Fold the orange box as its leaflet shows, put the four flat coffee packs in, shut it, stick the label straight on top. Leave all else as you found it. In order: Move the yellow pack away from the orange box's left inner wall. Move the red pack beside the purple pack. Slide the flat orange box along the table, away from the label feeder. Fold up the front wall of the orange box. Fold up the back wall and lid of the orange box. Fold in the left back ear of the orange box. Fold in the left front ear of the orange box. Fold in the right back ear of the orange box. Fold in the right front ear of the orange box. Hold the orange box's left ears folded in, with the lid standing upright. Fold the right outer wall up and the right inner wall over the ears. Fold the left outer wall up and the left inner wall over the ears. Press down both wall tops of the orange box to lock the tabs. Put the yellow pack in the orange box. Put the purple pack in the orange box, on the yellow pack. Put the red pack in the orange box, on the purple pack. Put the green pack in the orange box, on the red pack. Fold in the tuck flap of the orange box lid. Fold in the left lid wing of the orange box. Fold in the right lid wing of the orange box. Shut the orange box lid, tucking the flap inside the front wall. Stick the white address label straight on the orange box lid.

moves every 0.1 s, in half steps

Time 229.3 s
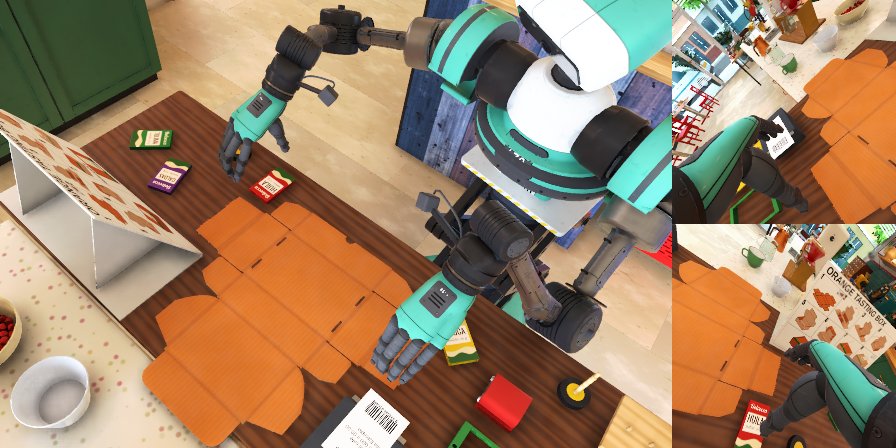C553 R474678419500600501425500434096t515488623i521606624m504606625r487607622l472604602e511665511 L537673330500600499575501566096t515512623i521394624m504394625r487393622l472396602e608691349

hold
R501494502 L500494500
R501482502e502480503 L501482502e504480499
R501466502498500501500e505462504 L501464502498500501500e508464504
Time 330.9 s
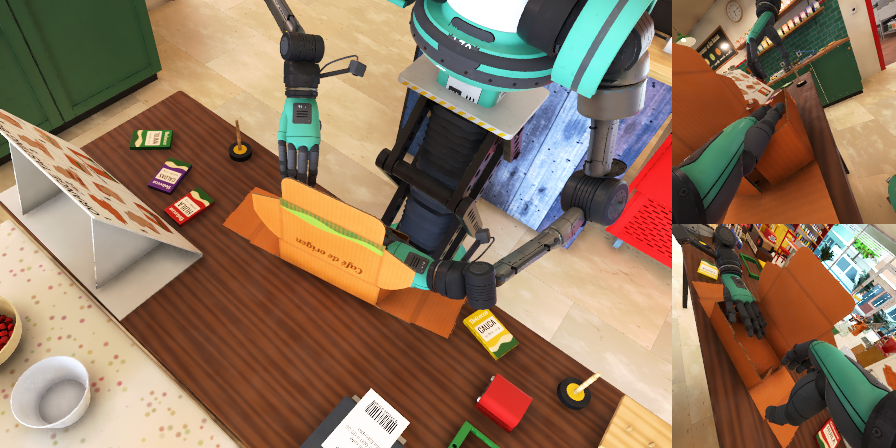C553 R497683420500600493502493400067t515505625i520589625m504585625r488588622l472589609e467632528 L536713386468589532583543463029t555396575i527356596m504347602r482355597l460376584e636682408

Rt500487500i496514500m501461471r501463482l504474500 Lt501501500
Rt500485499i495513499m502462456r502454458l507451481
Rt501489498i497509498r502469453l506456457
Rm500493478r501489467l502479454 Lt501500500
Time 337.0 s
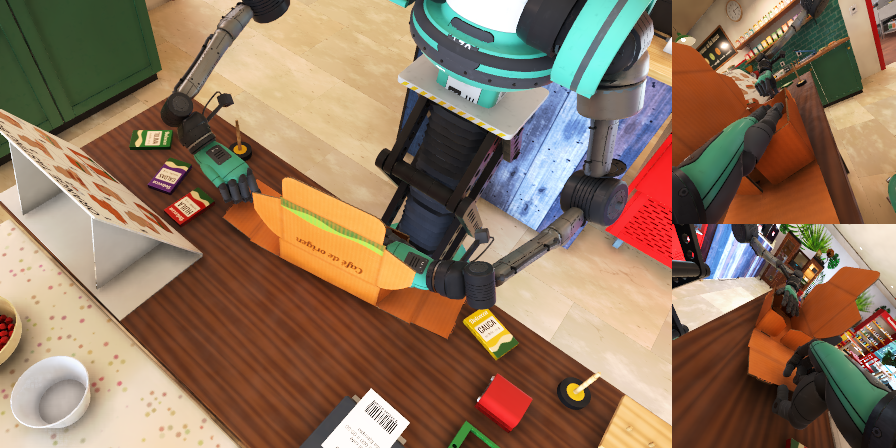C553 R465709420521596483575473439004t517532606i518559607m506543570r490541562l479540556e469646512 L536713386468589532583542463029t554395574i527356596m504347602r482355597l460375583e636682408

Ri500498499 Lt500500499
Rt501504499
Ri500498500
Lt502500501
Ri500498500 Lt503501501
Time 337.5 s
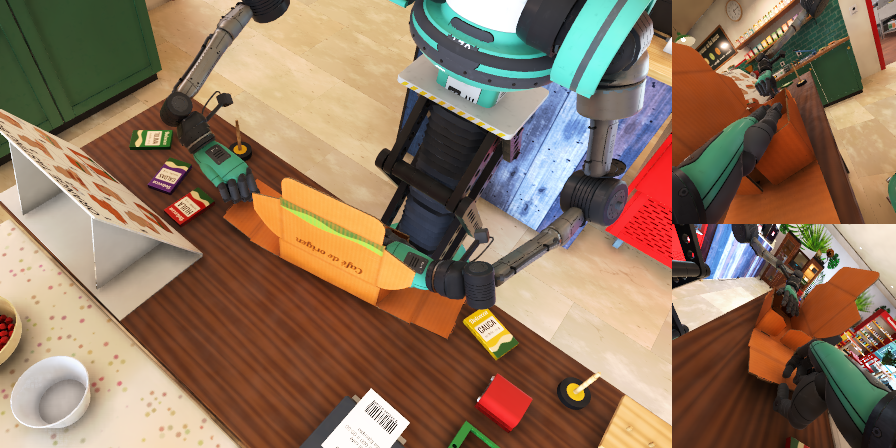C553 R464709420521596483575473439002t517534606i519557606m506543570r490541562l479540556e469646512 L536713386468590532583542463028t552395573i527356596m504347602r482355597l460375583e635682408

Lt502501501
Rt501503499 Lt503502501
Lt503502501
hold
Lt503501501
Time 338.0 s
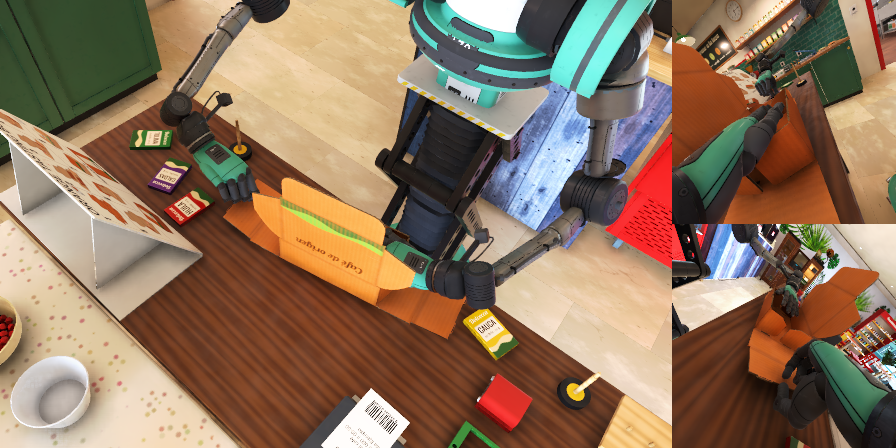C553 R464709420521596483575473439000t518534606i519556606m506543570r490541562l479540556e469646512 L536713386468589532583542463029t555396574i527356596m504347602r482355597l460375583e635682408

Lt503501501
Lt501500500
hold
Lt499500500
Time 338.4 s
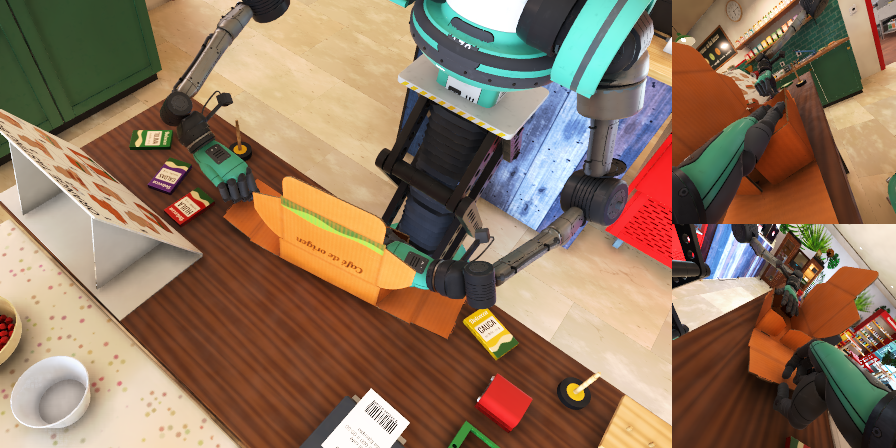C553 R464709420521596483575473439000t517534606i519556606m506543570r490541562l479540556e469646512 L536713386468589532583542463030t557396574i527356596m504347602r482355597l460375583e636682408

hold
hold
hold
Lt501500500
Lt500500501
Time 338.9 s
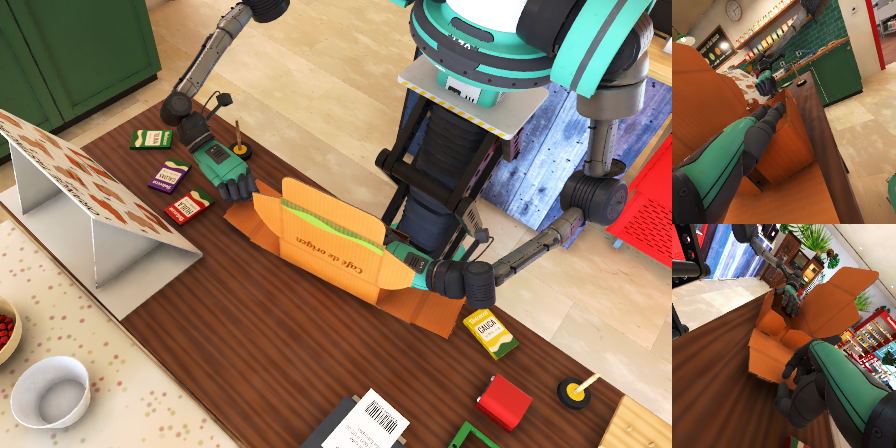C553 R464709420521596483575473439000t518534606i519556606m506543570r490541562l479540556e469646512 L536713386469589532583542463030t556396574i527356596m504347602r482355597l460375583e635682408

Lt501500500
hold
Lt502501500
hold
Lt500501501
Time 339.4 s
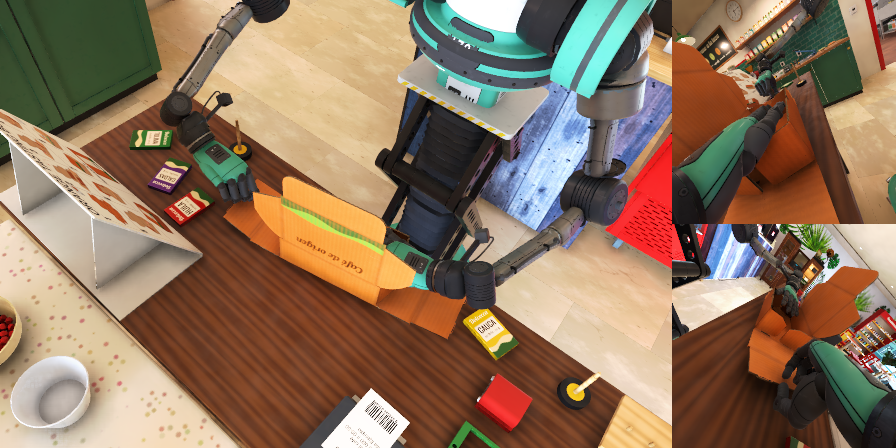C553 R464709420521596483575473439000t518534606i519556606m506543570r490541562l479540556e469646512 L536713386468589532583542463030t557396574i527356596m504347602r482355597l460375583e636682408

Lt499500500
hold
Lt499500500
R508488494 Lt499500500
R516464491e493482510 Lt499500500
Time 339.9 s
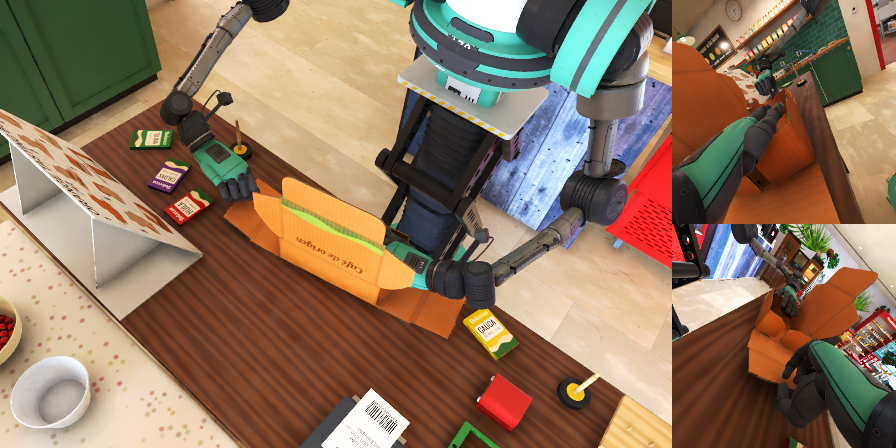C553 R465708420521596483575473439000t517534606i519556606m506543570r490541562l479540556e469646512 L536713386469590532583542463029t553395574i527356596m504347602r482355597l460375583e635682408

R523446485501498502500e490474510
R531442481505498504500
R536444478508500507500 Lt502501501
R537448476511500511500t500503500i500498500
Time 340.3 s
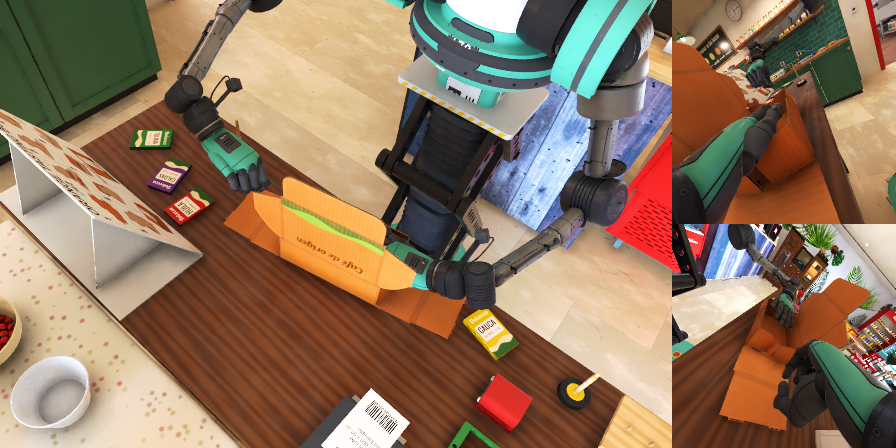C553 R471696417517598486576478438000t518537605i519556606m506543570r490541562l479540556e467641513 L536713386469589532583542463029t552395574i527356596m504347602r482355597l460375583e635682408

R540452477513500513500t500503499i500497499 Lt503501501
R545456473514500515500t499502502i500497502m500500504r500499504l500499504 Lt501500500
R550462470512500516500t499502502i500497502 Lt502501500
R554470469515500519500t499502502i500497502 Lt503502500
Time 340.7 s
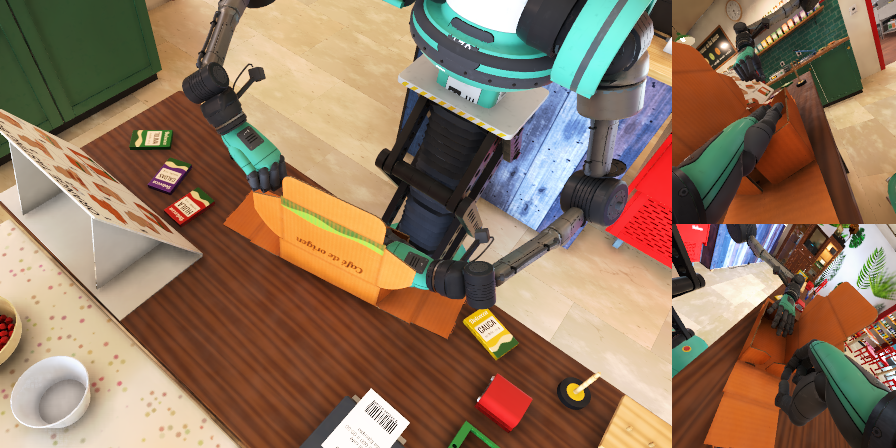C553 R480688412506600495577492437000t517539606i519553608m507543573r490540566l479539560e465637510 L536713386469590532583542463029t554395574i527356596m504347602r482355597l460375583e636682408

R557478466516500518500t500504500i500498500
R559482465517500519500t501504497i501495497r500500499l500500499e496482445 Lt502501501
R559488465516498518500t502510494i502490493m500500498r500500497l501500497 Lt502501501
R559494465516498518500t501506497i501493496m500500497
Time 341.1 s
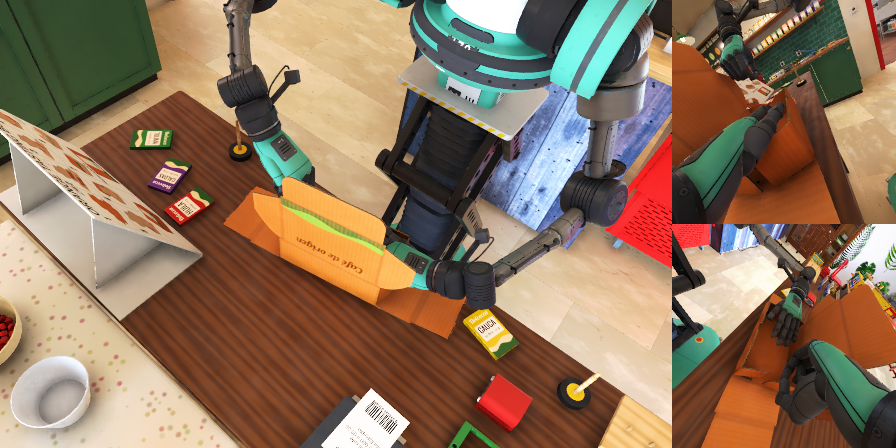C553 R491684406492599506577510438000t518541606i520552608m507543573r490540564l479539558e465634500 L536713386469590532583542463030t555396574i527356596m504347602r482355597l460375583e635682408

R547498472513500513500t500502499i500497498m500500497r500500497l501501497 Lt500501500
R523500485m500500497r500500497l501500497 Lt499500500
Rt501501499m500500497l500500498
Ri501498499r500501498l500501498 Lt500499500
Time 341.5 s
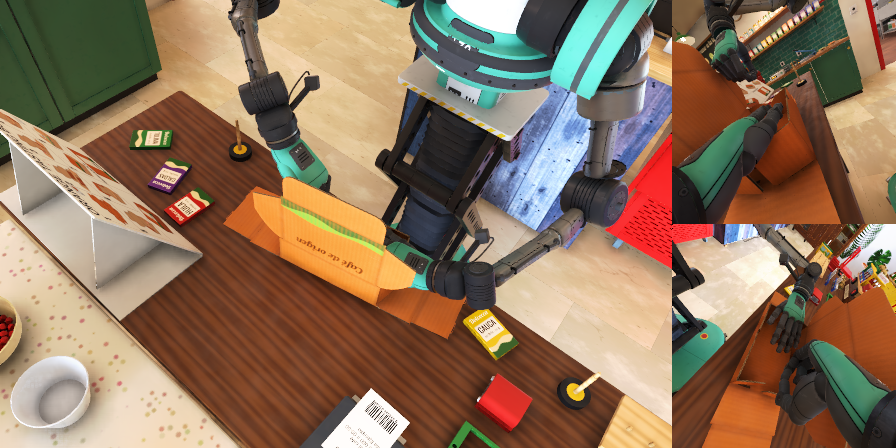C553 R495684403488599511577516438000t517540606i519551608m507543569r490540561l479539555e466633493 L536713386469590532583542463029t553396574i527356596m504347602r482355597l460375583e635682408

R499500498m500501498l500501499
Rt500502499 Lt497498499
Lt498500499
R496502498 Lt499500500
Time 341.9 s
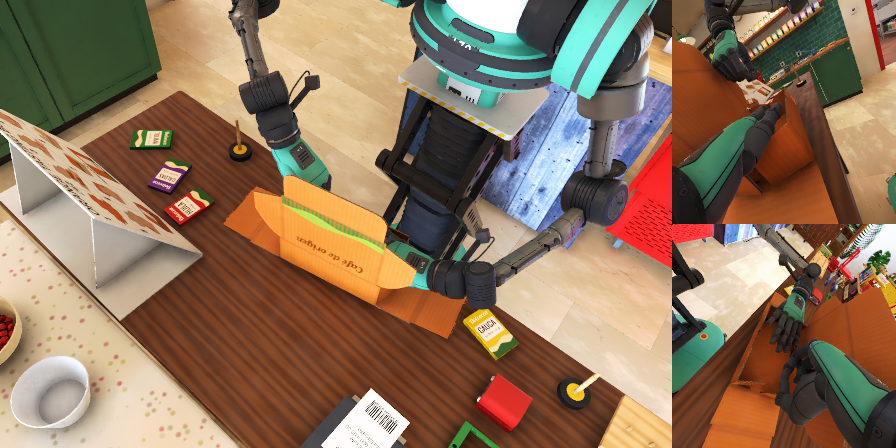C553 R495684403488599510577516438000t518540606i520552608m507544567r490541560l479540554e466633493 L536713386468589532583542463027t552394573i527356596m504347602r482355597l460375583e636682408

R471504512495500494500t500500499i500500499m500500501r500500501l500500501 Lt502501501
R437508533487500487500t500494500i499507500m500499504r500500502l501499502 Lt500500501
R411512548483500481500t500489501i499513500m500500506r500498503l500499504 Lt500501501
R405514550481500479500t500489502i498512500m500500506r500499503l500499504 Lt500501501
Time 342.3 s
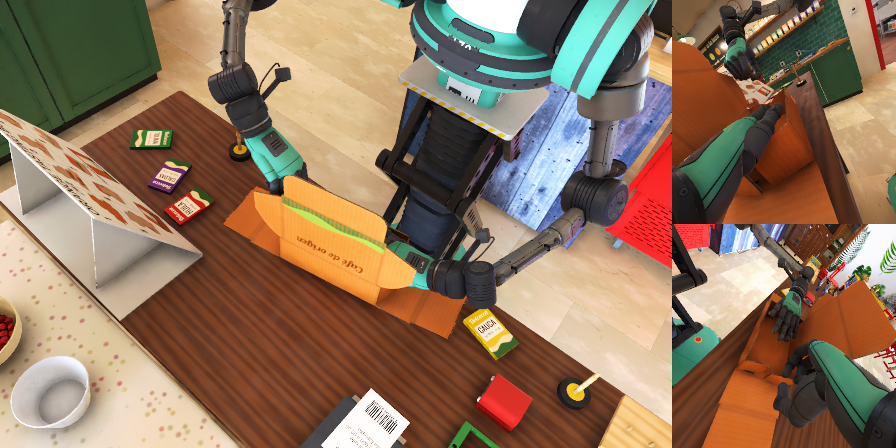C553 R484686410497600502578503437004t517533606i519561608m507544572r491539563l479539557e465635503 L536713386468589532583542463028t552395574i527356596m504347602r482355597l460375583e636682408

R407526546484500479500t500493501e502504562
R414540543487500483500t500498500r500500502
R425558537489502486500t500500499r500500502
R437572530491502489500r500501501
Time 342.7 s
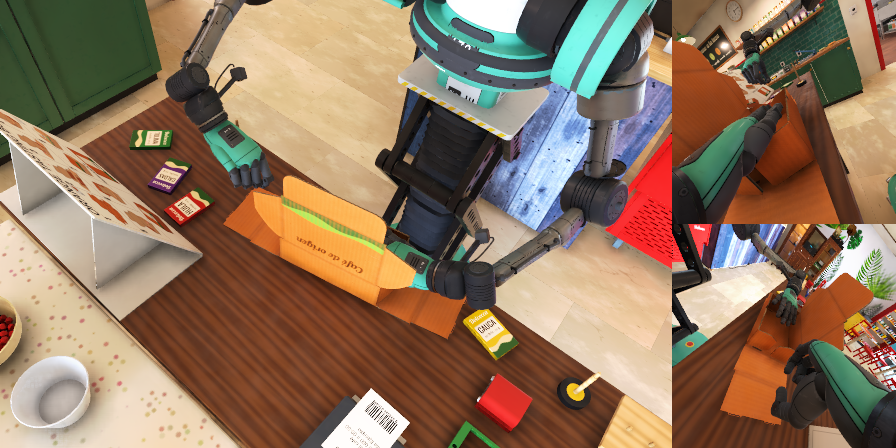C553 R469693418509599493577489437011t517529607i518565608m507544575r491539565l479539559e466637513 L536713386468589532583542463029t553395574i527356596m504347602r482355597l460375583e635682408

R442582527494500492500r500501501 Lt500501500
R445584524496500495500 Lt499500500
R462574516498500497500
R484558505 Lt501500500
